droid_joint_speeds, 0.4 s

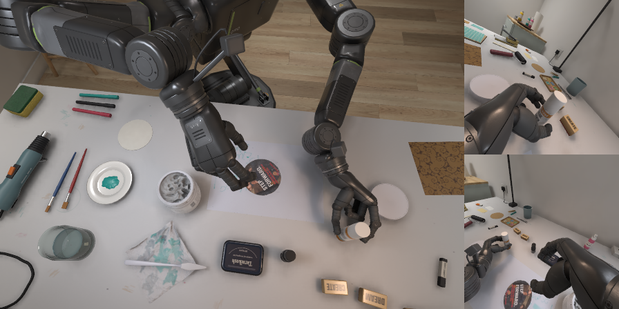R joints 15 120 24 112 -80 54 -104, 554 -327 963, 23 41 -88, 87 -49 0, 46, tips 15 17 124, 23 77 125, 6 77 125, -10 40 66, -22 39 60. L joints 107 -13 -101 48 -161 48 -16, 785 -203 799, 58 -72 -38, -78 -63 0, 41, tips 15 -19 124, 24 -74 125, 6 -75 125, -10 -40 66, -22 -39 60. Torso joints 81. Camera 689 -434 1381, -35 21 -91, 59 80 -4

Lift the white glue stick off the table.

[0.00, 0.00, 0.00, 0.00, 0.00, 0.00, 0.00, 0.53, 0.000, 0.000, 0.000, 0.000, 0.000, 0.000, 0.000, 0.000, 0.000, 0.000, 0.000, 0.000, 0.000, 0.000, 0.000, 0.00, 0.00, 0.00, 0.00, 0.00, 0.00, 0.00, 0.70, 0.000, -0.014, 0.000, 0.000, 0.013, 0.000, 0.000, 0.014, 0.000, 0.000, 0.000, 0.000, 0.000, 0.000, 0.000, 0.000]
